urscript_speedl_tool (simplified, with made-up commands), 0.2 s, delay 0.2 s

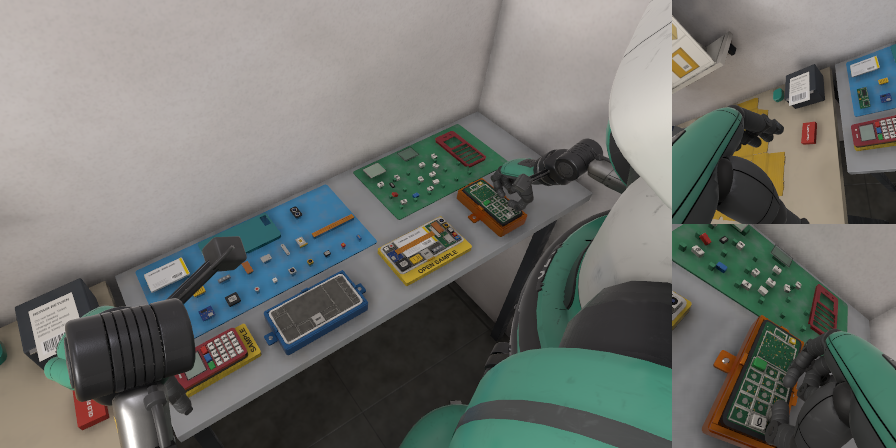R 345 773 726, 0 100 -1, -45 0 89, 6, tips 18 32 107, 18 63 108, 7 44 75, -10 40 66, -21 39 60. L -218 472 212, 0 100 0, 83 0 -55, 96, tips 15 12 123, 21 -106 124, 4 -106 125, -12 -107 122, -28 -104 102. Base. Camera 812, -3 75 66, 100 3 0

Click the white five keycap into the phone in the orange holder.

right: speedl(in_tool([0.173, 0.197, -0.011, 0.00, 0.00, -0.07]), a=5)
right: rq_move(238)
right: set_thumb([0.001, 0.005, -0.004])
right: set_index([0.000, 0.000, 0.000])
right: set_middle([0.000, 0.000, 0.000])
right: set_ring([0.000, 0.000, 0.000])
right: set_little([0.000, 0.000, 0.000])
left: speedl(in_tool([0.000, 0.000, 0.000, 0.00, 0.00, 0.00]), a=5)
left: rq_move(0)
left: set_thumb([0.000, 0.000, 0.000])
left: set_index([0.000, 0.000, 0.000])
left: set_middle([0.000, 0.000, 0.000])
left: set_ring([0.000, 0.000, 0.000])
left: set_little([0.000, 0.000, 0.000])
set_base([0.000, 0.000, 0.00])
